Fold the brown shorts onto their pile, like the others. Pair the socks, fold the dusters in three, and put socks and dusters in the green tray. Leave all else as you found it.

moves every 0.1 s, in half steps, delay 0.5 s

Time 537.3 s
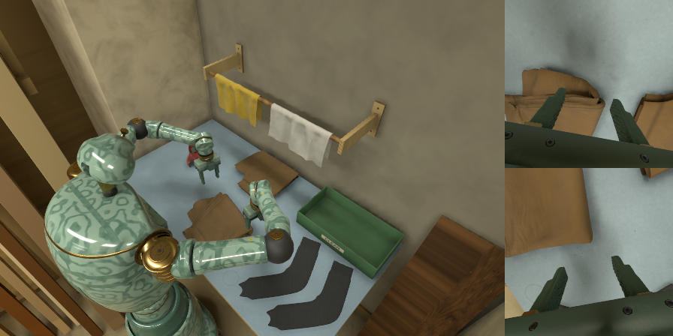C545 R493762436488599506582507556066e511687363 L443762496501599488582506557066e370695513

R484508512500502503500 L525508480
R492502506 L513502490497500500500
R497500502 L505500496499502498500
hold
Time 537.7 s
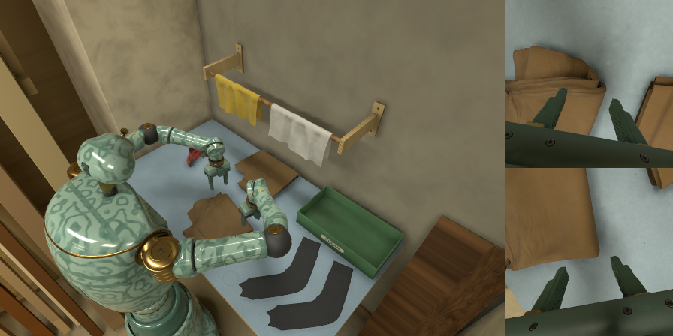C545 R488766441484599505583511554063e510690369 L454766489498599483583511554063e382698508

R499500498
hold
hold
hold
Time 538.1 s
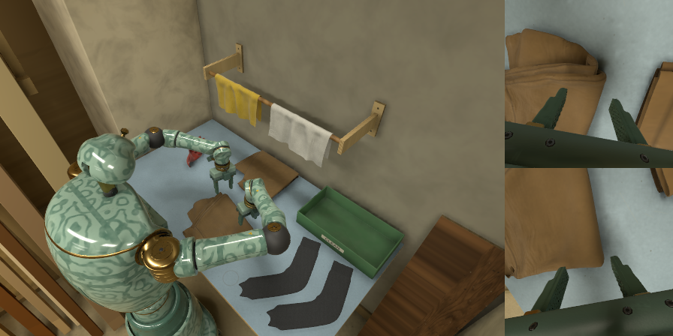C545 R485768443482598505584512553063e510692372 L459768485497598481584513553063e389700503

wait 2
R500508500 L498508501
R499518498 L498518501
R499528498 L497528500
R500536497 L499534498
R500540497 L498538501
R500538497 L498540501
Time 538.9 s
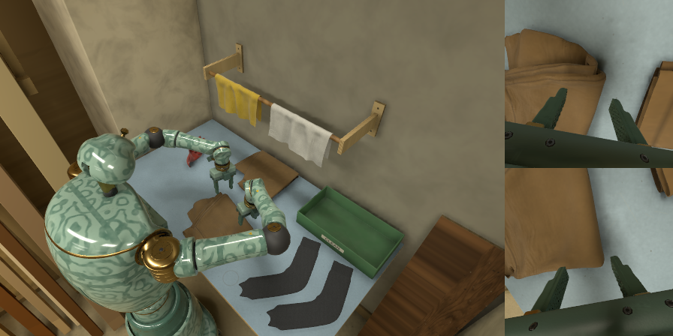C545 R485768443482598505584512553063e510692372 L459768486498598482584512553063e389700503

R500538500 L498538501
R500536500 L497538500
R499530498 L500530500
R500520497 L499522498
